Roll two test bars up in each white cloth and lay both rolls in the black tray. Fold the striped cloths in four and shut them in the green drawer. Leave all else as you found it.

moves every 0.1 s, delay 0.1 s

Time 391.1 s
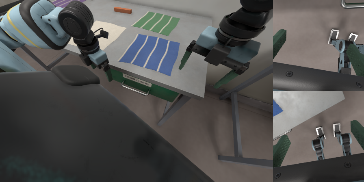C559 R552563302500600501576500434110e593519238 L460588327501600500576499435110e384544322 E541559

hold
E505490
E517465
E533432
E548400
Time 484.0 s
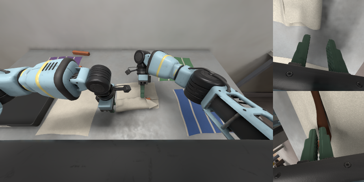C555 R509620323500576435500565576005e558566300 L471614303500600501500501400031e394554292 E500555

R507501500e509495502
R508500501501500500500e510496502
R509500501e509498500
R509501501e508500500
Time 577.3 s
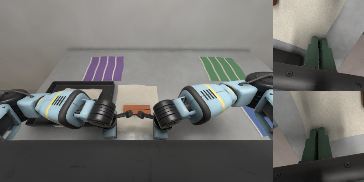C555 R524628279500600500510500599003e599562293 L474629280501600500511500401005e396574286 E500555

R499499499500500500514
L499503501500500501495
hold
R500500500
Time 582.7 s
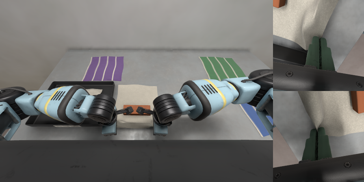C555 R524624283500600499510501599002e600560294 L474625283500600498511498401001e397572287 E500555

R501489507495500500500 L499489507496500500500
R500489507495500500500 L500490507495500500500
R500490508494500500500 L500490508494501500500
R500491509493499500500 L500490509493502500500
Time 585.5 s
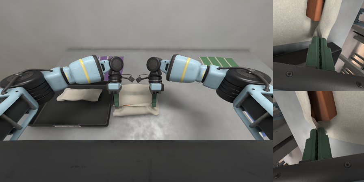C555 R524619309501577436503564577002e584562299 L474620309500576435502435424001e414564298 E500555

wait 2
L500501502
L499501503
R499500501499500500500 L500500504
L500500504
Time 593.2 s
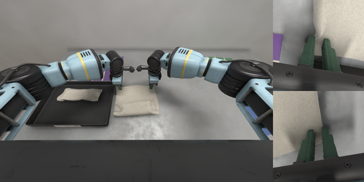C555 R524628348500600501502499600014e583557301 L474629347501600500502500400014e414560299 E500555

R501504497499500500497 L499504497499500501496
R501504497 L499504497
R501504498500500500495 L499504497
R501504498 L499504497
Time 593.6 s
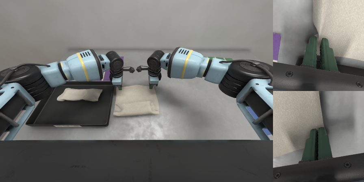C555 R524628347500600500502500600003e583557300 L474629346501600500502500400008e414560299 E500555

R501504497 L499504497
hold
hold
hold
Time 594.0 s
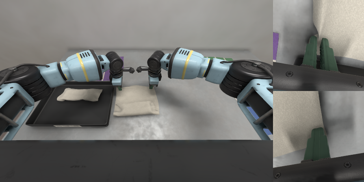C555 R524628346500600500502500600000e584557300 L474629345501600500502500400008e413560299 E500555

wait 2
R501503499
R501502500 L500503499
R501501500 L500501499
R501500501499500500510 L500500499500500500504
R501499502499500500509 L499499501499500500500
R500498503499500500510 L500499503499500500504
R500498503 L501499503499500500500
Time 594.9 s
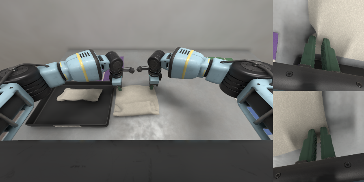C555 R525628347500600499502501600008e584556300 L474629345500600499502499400012e413560299 E500555

R500499503499500500515 L500499503499500500508
R500500504 L500499504499500500500
R500500504499500500508 L500500504499500500508
R500500504498500500500 L500500503499500500500
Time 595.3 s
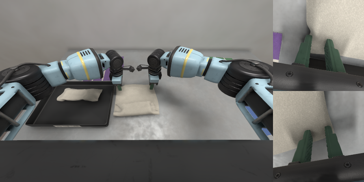C555 R525627348500600498501502600024e583556300 L474628346501600498502498400024e415560299 E500555

R500499503499500500504 L500499503499500500504
R500499502499500500500 L500499503
R500500502 L500500502
hold
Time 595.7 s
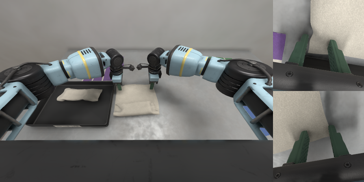C555 R525627349500600496501504600036e581556301 L474628348501600497502497400036e416559300 E500555

hold
L500500500
R501500500
hold
hold
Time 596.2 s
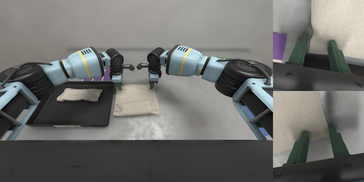C555 R525627350500600496501504600036e581557301 L474628348501600497502497400036e416560300 E500555

R498500501 L499501500
R497501501 L498501500499500500500
R496502501 L498501500
R495502501501500499500 L498501500
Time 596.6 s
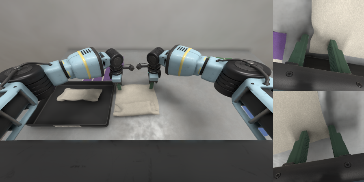C555 R524627350500600496502504600036e580557301 L473628348500600496502496400036e416560300 E500555

R495502501 L498502499
R496501501
L499501500
R500500501
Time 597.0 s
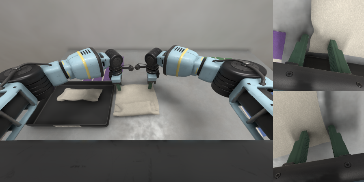C555 R522628350501600497502503600036e578557301 L473629348501600496502496400036e416560299 E500555

hold
hold
hold
R500502500 L500501500
R500503500 L500503500
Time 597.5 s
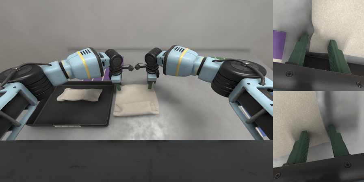C555 R522628351501600497502503600036e578557301 L472629348501600496502496400036e416560299 E500555

R500504500 L500504500
L500504500
R500504499
hold
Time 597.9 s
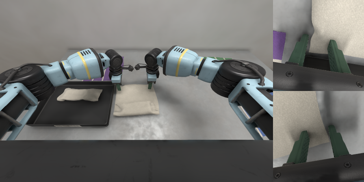C555 R522628351501600497502503600036e577558302 L472629348501600496502496400036e416560300 E500555

hold
R500504499499500500495 L500504499499500500495
hold
R500504498499500500490 L500503498499500500490
R500504497 L500503496
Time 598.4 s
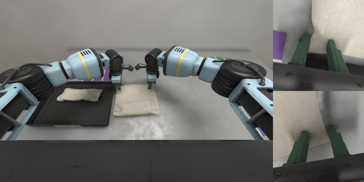C555 R522628351500600498502502600036e578557301 L472629348501600497502497400031e416560300 E500555

R500504497499500500484 L500503496499500500492
R500504496 L500504496
R500504496499500500490 L500503497499500500496
R501503498499500500493 L500503497
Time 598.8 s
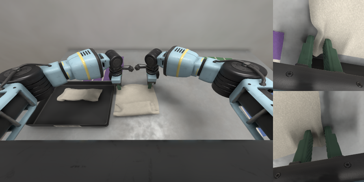C555 R522628350500600497502503600020e578558301 L473629347500600497502497400018e415560300 E500555

R501504498499500500490 L499504498500500500495
R501504498 L499504498
R501504498500500500497 L499504498500500500497
R501504498 L499504497
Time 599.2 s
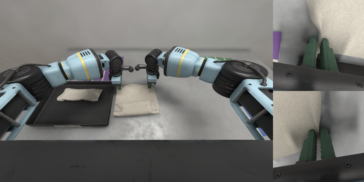C555 R522628349500600497502503600009e579558301 L473629346501600497502497400008e415560299 E500555

R501504498
R500504498 L500503498
R500504498 L500504497
R500504498
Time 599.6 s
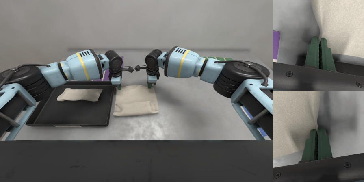C555 R522628348500600497502503600003e580558301 L473629346501600497502497400003e414560299 E500555

L499503499
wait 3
L499504499
hold
R501504499500500500495
hold
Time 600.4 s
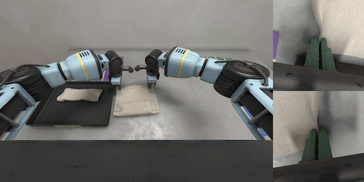C555 R522628348500600497502503600003e580558301 L473629345501600497502497400003e414561299 E500555

hold
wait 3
R501502499 L500502499
R500499497 L500499497500499500500
R500493496500499500500 L500493495
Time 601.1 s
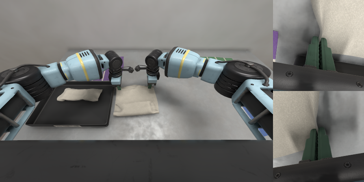C555 R522628347500600497502503600002e580558301 L473629345500600496502496400003e414560299 E500555

R500487495501498500500 L499487494501499500500
R501483493501498500500 L499483492502499501500
R500483491501498500500 L500482490
R500482490501499500500 L501481490501499500500
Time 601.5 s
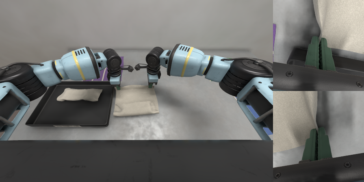C555 R522622345500600499499501600002e583555301 L472623341500600499503499400003e411558298 E500555

R500482489501499500500 L500481490502499500500
R500482488501499500500 L500482488
R501483487502500500500 L500483487502500500500
R501483487502500500500 L500483486
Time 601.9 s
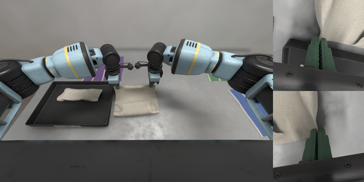C555 R522614340500600501498499600002e588551300 L473615337500600501504501400003e407555298 E500555

R501483487e509488498 L501483486501500500500
R500483486501500500500 L501484486502500500500e494488499
R501485485502500500500 L500485486502500500500e493489498
R501487484502500500500 L500487484502500500500
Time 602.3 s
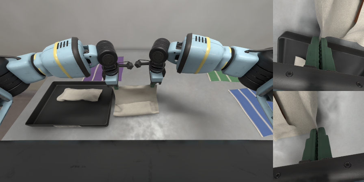C555 R523607334500600504498496600002e592546299 L473608330500600504504504400003e403551296 E500555

R501489483502500500500 L501488483502500500500
R501491482502500500500 L501491481502500500500
R500492481503500500500 L501493480502500500500
R500492480 L500493480503500500500
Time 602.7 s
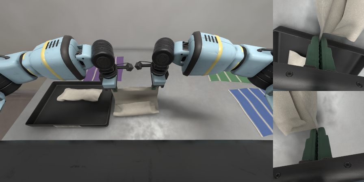C555 R523602326500600508498492600002e596544297 L473603323500600508504508400003e400548295 E500555

R501493479502500500500 L500493480503500500500
R501496479503500500500 L501495480502500501500
R501498480503500499500 L501498480502500501500
R501501480502500499500 L501501480502500500500
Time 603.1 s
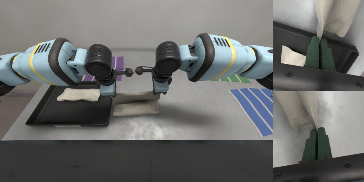C555 R523599317500599512498488599002e599543296 L474600314500599512504512401003e398547294 E500555

R501503479502500500500e504498498 L500503479502500500500
R501504478502500500500 L500504479503500500500
R501504479503500500500 L501505479503500500500
R501507480 L501507480502500500500e499502500
